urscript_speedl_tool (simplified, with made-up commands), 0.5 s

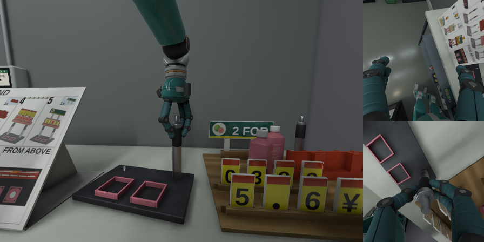R -15 69 343, 0 100 0, 65 0 76, 19, tips 0 -17 145, 12 19 146, -12 19 146. L -428 -149 -126, -37 86 34, 44 -17 88, 126, tips 0 75 145, 12 -74 147, -12 -74 147. Base. Head -46 6. Camera 226, 0 11 99, 100 0 0

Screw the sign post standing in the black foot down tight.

right: speedl(in_tool([0.003, 0.002, 0.000, -0.01, 0.00, 1.88]), a=5)
right: rq_move(248)
right: set_thumb([0.000, 0.006, -0.003])
right: set_index([0.000, -0.005, -0.002])
right: set_middle([0.000, -0.004, -0.002])
left: speedl(in_tool([0.000, 0.000, 0.000, 0.00, 0.00, 0.00]), a=5)
left: rq_move(0)
left: set_thumb([0.000, 0.000, 0.000])
left: set_index([0.000, 0.000, 0.000])
left: set_middle([0.000, 0.000, 0.000])
set_base([0.000, 0.000, 0.000])
set_head([0.00, 0.00])
